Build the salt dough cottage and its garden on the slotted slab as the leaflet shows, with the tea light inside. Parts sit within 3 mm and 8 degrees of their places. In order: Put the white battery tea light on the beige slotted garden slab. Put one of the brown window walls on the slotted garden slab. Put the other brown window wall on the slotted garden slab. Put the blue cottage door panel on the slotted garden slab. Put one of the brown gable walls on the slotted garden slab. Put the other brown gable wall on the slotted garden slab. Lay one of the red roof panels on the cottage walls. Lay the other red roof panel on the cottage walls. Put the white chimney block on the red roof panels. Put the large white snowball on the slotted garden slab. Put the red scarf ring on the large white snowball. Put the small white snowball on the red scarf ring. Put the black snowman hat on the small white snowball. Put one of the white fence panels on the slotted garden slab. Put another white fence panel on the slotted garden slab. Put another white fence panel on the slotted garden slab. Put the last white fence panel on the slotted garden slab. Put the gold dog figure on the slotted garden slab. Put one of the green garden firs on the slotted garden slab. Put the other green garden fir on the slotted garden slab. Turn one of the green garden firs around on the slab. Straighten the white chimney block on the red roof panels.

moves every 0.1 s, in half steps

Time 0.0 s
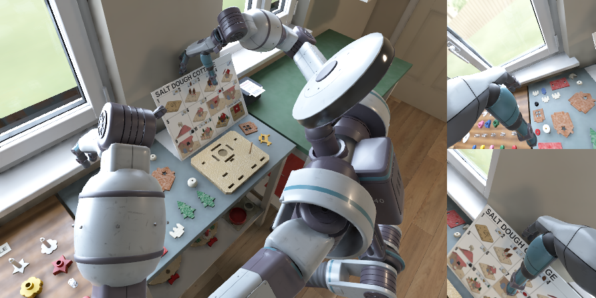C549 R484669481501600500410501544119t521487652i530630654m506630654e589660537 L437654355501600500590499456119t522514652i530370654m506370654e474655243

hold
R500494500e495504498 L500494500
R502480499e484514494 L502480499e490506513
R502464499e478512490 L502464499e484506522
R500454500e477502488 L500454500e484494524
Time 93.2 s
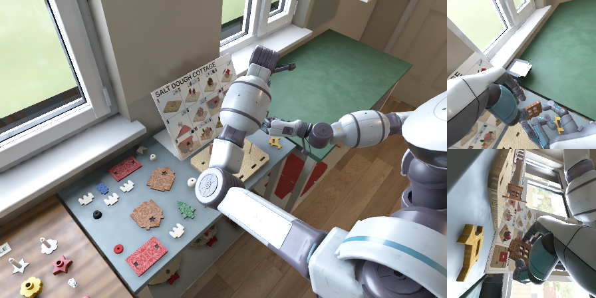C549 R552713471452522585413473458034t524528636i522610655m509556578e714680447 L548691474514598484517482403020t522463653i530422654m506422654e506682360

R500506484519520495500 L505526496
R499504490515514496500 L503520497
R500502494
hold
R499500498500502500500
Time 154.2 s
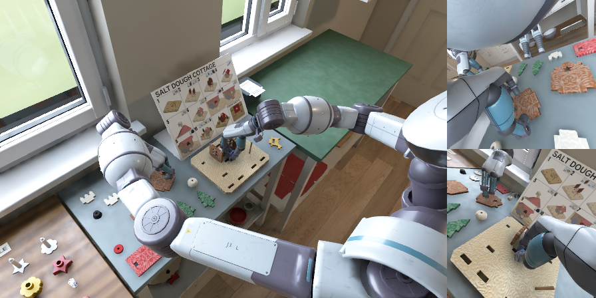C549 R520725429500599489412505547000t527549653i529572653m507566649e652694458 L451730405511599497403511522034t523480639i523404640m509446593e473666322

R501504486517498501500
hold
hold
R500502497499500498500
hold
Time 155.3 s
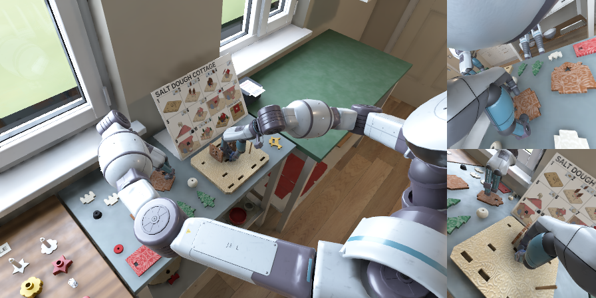C549 R520726428500600494411502546000t526549653i529572653m507566649e651694457 L451730405511599497403511522034t523480639i523404640m509446593e473666322

R500500500t496522491i500485495m500493497
R500500500500500500500t498508498i500495499m500497499
Rt500499500i500501500m500501500
R499500498
Rt499500499
Rt499500499i500501500m500501500
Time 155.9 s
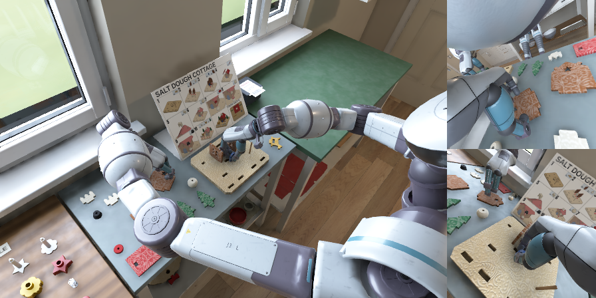C549 R520726428500600494411502546004t527546653i529574654m506568649e651694457 L451730405511599497403511522034t523480639i523404640m509446593e473666322

Rt499498499i500503500m500503500
R501496502t498493500i500507500m500509502
R501484502t496490500i501507501m500511504
R501470502t496493501e493482511
R500464500t497497500i501501501m500504503
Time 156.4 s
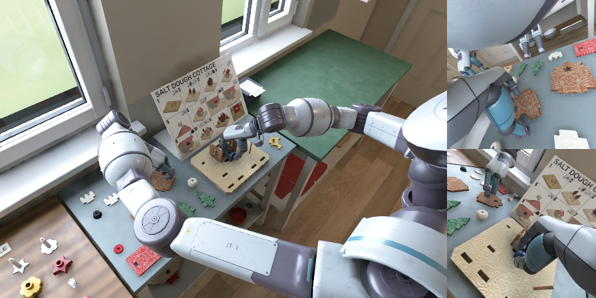C549 R520723428500600494411502546022t523537653i530581654m506579653e651693458 L451730405511599497403511522034t523480639i523404640m509446593e473666322

R498464501t498500500i500499500
R500478500i500498500m499499501
Ri500498500
R500500500i500498500
hold
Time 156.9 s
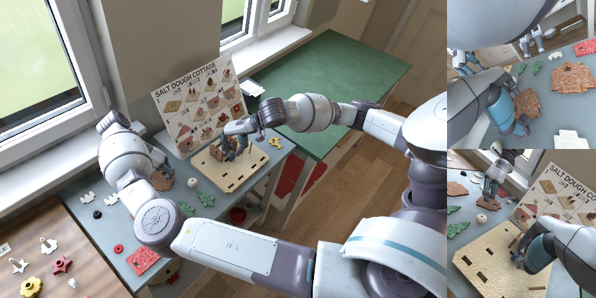C549 R520718429500600494411502546021t522537653i530579655m505579654e649691459 L451730405511599497403511522034t523480639i523404640m509446593e473666322

hold
hold
L500500500500502500500
hold
L500500500500502500500
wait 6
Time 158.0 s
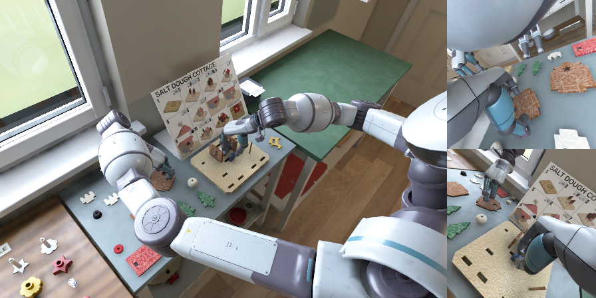C549 R520718429500600494411502546021t522537653i530579655m505578654e649691459 L451730405511599497403511523034t523480639i523404640m509446593e473666323

Li505508504
hold
Li505502504
Li503495503
Li501493503
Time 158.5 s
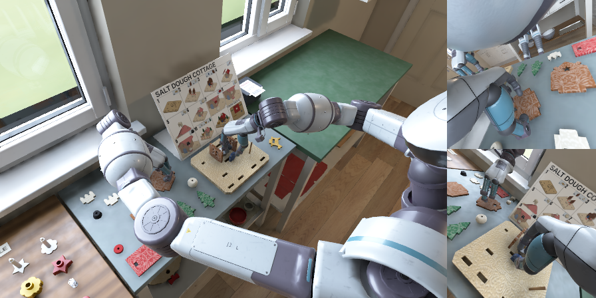C549 R520718429500600494411502546021t522537653i530579655m505578654e649691459 L451730405511599497403511523032t523480639i529408646m509446593e473666323

Li501494503
Li500495503
Li500495503
Li500495502
Li500494502
Li500494502
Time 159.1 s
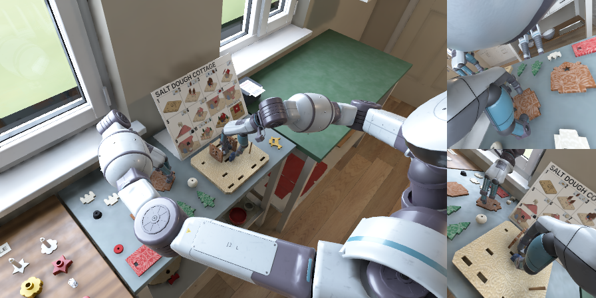C549 R520718429500600494411502546021t522537653i530579655m505578654e649691459 L451730405511599497403511523038t523480639i530397651m509446593e473666323

Li500494502
Li500494502
Li500494501
Li500494501
Li500493501
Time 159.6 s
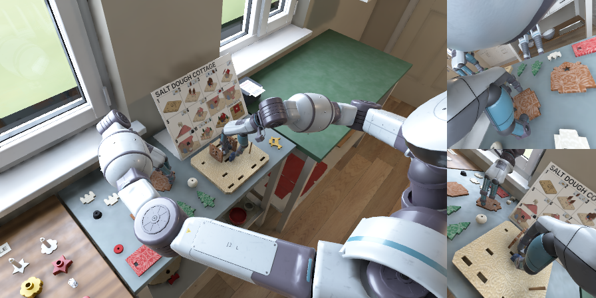C549 R520718429500600494411502546021t522537653i530579655m505578654e649691459 L451730405511599497403511523043t523480639i530387654m509446593e473666323

Li500494500
Li500493500
Li500493500
hold
Li500494499
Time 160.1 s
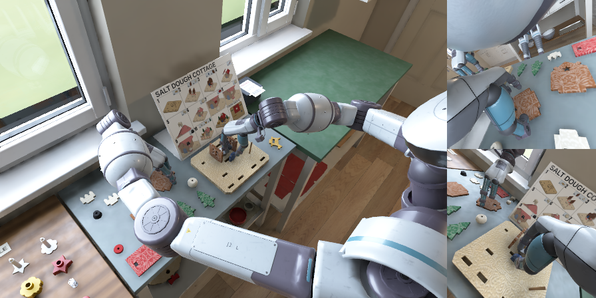C549 R520718429500600494411502546021t522537653i530579655m505579654e649691459 L451730405511599497403511523049t523480639i530375654m509446593e473666323

Li501492498
Li501492498
Li500494499
Li500495499
Li500495498
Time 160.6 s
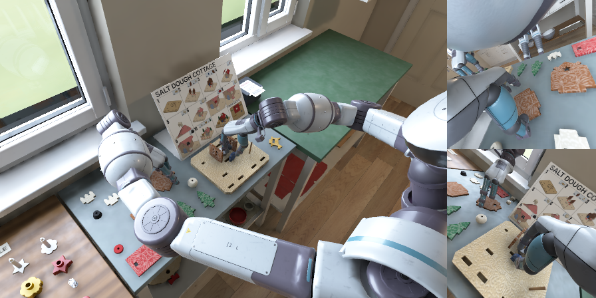C549 R520718429500600494411502546021t522537653i530579655m505579654e649691459 L451730405511599497403511523053t523480639i531366652m509446593e473666323

hold
hold
L500502503
L497508505
L495514507
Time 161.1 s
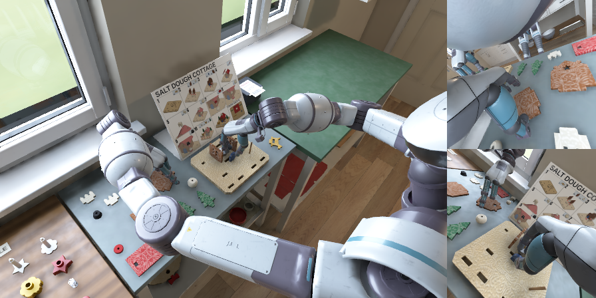C549 R520718429500600494411502546021t522537653i530579655m505578654e649691459 L450731405511599497403512523054t523480639i531364651m509446593e474666324

L494516508
L494516508
L494516508
L495514504
L498512501
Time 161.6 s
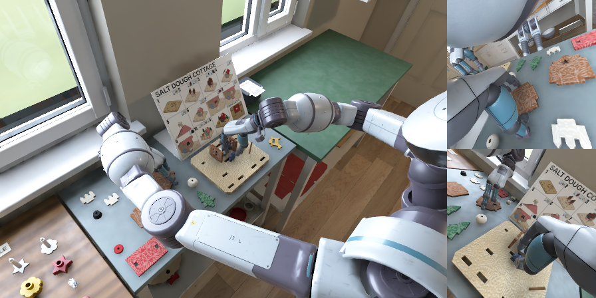C549 R520718429500600494411502546021t522537653i530579655m505578654e649691459 L449734407511599497403512523054t523479639i531364651m509446593e476667328

hold
hold
hold
L503502500501500502500
L504496499501500504500
L504494499
